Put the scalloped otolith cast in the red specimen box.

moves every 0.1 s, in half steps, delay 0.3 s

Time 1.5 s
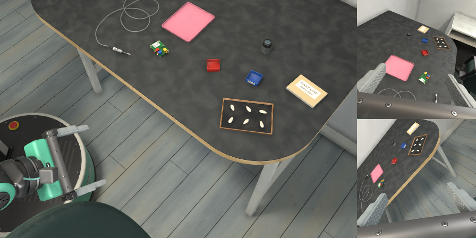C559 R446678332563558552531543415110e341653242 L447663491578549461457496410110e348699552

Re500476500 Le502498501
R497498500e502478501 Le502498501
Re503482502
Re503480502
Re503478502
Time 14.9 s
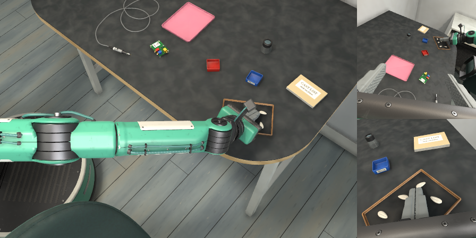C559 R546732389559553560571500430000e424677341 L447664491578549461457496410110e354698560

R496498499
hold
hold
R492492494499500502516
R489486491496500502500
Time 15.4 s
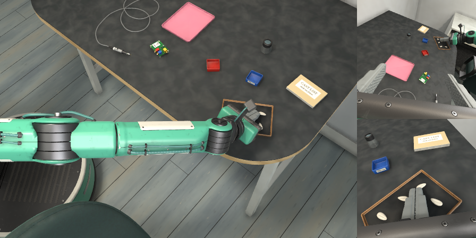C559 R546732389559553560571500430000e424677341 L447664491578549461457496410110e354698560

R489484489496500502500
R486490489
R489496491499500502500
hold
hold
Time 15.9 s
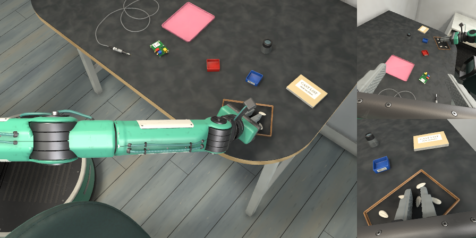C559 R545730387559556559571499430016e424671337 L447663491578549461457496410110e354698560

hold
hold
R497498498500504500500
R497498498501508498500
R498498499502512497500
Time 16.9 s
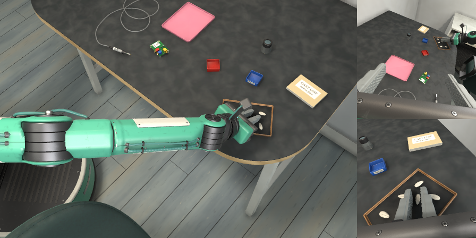C559 R544730387568554550560499420016e424665335 L447664491578549461457496410110e354698560

R498502499501508498500
R498504499
R498508499500502500500
R498508496
R497504498
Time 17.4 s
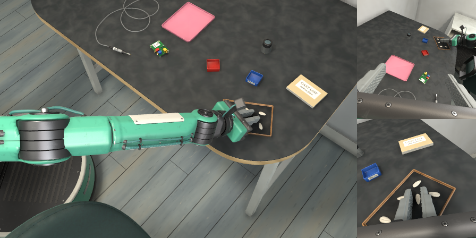C559 R545731387573552544552499415016e424663334 L447664491578549461457496410110e354698560

hold
hold
R497498498
R497496498
hold
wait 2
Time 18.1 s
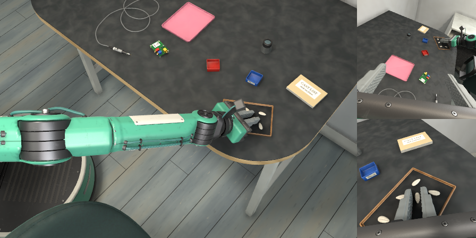C559 R545732386573552544552499414016e424663334 L447664491578549461457496410110e354698560

hold
R498498499
hold
R498498499
R498498499
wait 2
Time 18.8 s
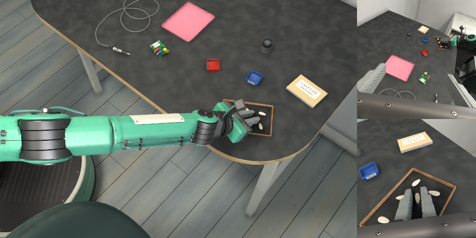C559 R545732386573552544552499414016e424663335 L447664491578549461457496410110e354698560

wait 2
R495498496
hold
R497498498
hold
R498498499500500500497
R497498498500500500496
hold
R497498498501500498497
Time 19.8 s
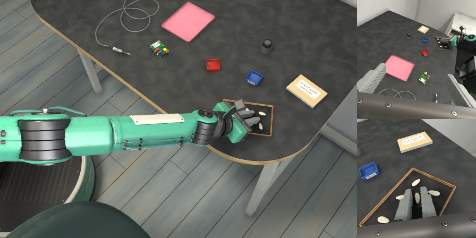C559 R545732386573552544552499414013e424663335 L447664491578549461457496410110e354698560

hold
R498498499500500500500
hold
hold
R497498498
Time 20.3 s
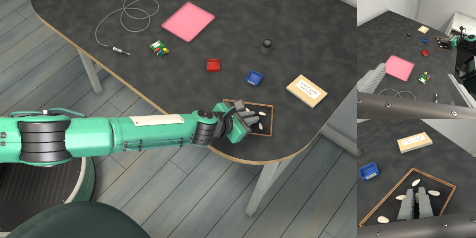C559 R545732386574552544552499414009e424664334 L447664491578549461457496410110e354698560

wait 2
R493492500
R488484503
R483474509501502498500
R475466519502504497500
R467464530501510498500
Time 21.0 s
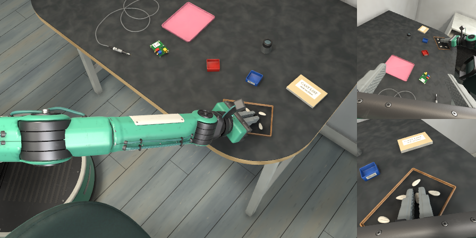C559 R544731387573552544552499414009e424662334 L447664491578549461457496410110e354698560

R461464544501518498500e491454511
R455468561501526498500e496474512
R450478568502530501500e500496513
R450484575502532501500e505516524
R449490579502532504500e508528542
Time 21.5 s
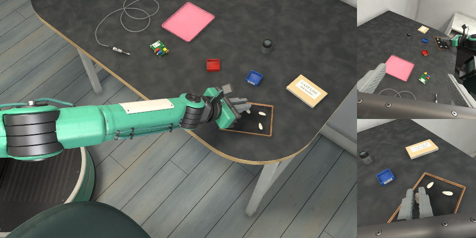C559 R535722398580550534539499408009e422651333 L447664491578549461457496410110e354698560

R451496583500530507500e503520565
R451502583498526509500
R456506577498522506500
R459510570498518506500e497528576
R467514556498512506500e497538553
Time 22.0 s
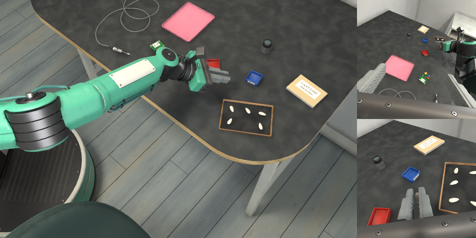C559 R522721420583554510512501401009e423654346 L447664491578549461457496410110e354698560

R475514542499508504500e497534543
R483510525499506502500
R488508516499502502500
hold
hold
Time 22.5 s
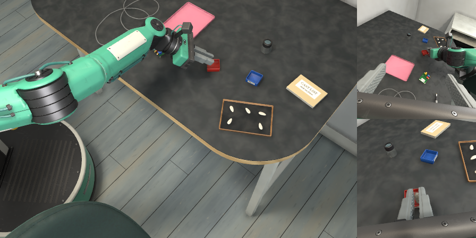C559 R514724435581558500500499400009e422660360 L447664491578549461457496410110e354698560

R497498498
hold
R500498497
R510500497
R518504496
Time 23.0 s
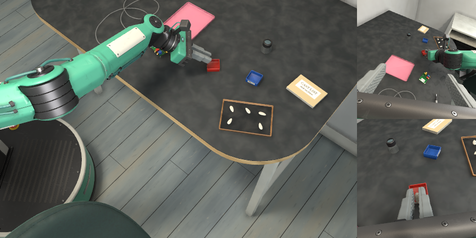C559 R513725436581559500500499400009e422661361 L447664491578549461457496410110e354698560

R520512497
R517520498503502500500
R510518497
R502514497500500500500
R500512497
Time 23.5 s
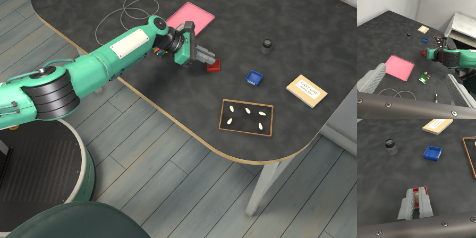C559 R517728435581559500500499400009e422665363 L447664491578549461457496410110e354698560

R498510499
R498506499
hold
hold
hold
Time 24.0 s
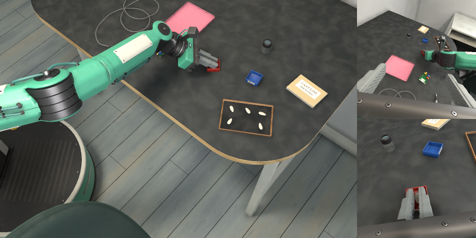C559 R519732435581559499499500400009e421668364 L447664491578549461457496410110e354698560

R497496498500500500505
hold
hold
hold
R498494499
R498490499
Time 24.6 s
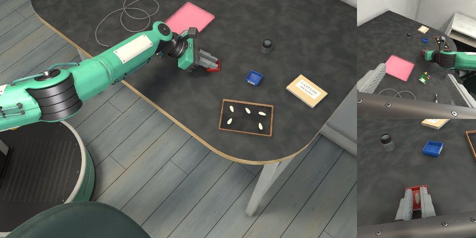C559 R519732435581559499499500400014e422668364 L447664491578549461457496410110e354698560

R497482498
R497472498
R497470498
R498476499
R498486499
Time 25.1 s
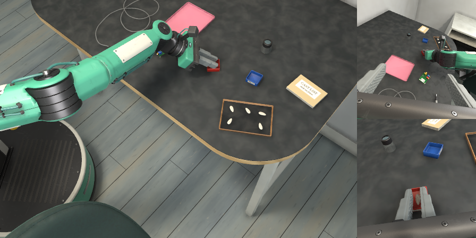C559 R519729435581559499500500400014e422666363 L447664491578549461457496410110e354698560

hold
hold
hold
R491486498501500498540
R484472498501500498540
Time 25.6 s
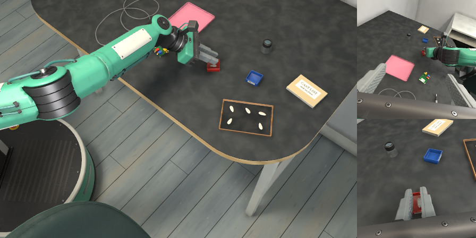C559 R519726435581559499499500400014e422664363 L447664491578549461457496410110e354698560

R468454498500500500540
R454440497500500500540
R444432497500500500540e494438478
R440436499500500500530
R444446500
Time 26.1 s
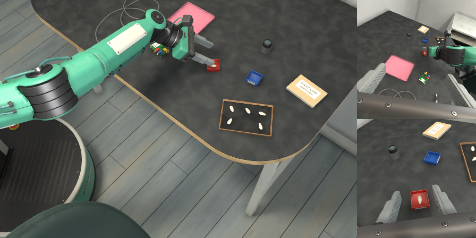C559 R511715435581558500500500400091e421656358 L447664491578549461457496410110e354698560

R454460497
R470472497
R481482498
R488490499
hold
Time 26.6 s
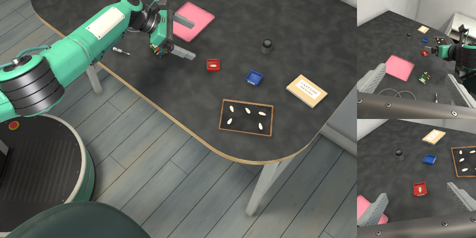C559 R500704435581558500500500400110e419643353 L447664491578549461457496410110e354698560

hold
hold
hold
hold
hold
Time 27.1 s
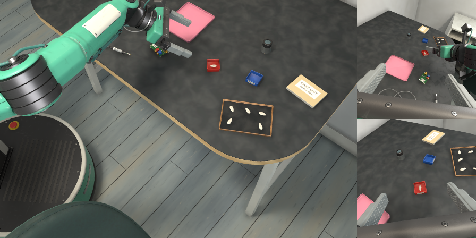C559 R498703435581558499499500400110e419642353 L447664491578549461457496410110e354698560

hold
hold
hold
hold
hold
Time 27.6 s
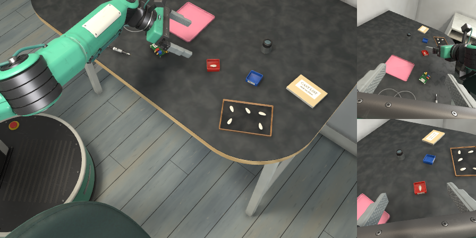C559 R498703436581558499499500400110e419642353 L447664491578549461457496410110e354698560

done
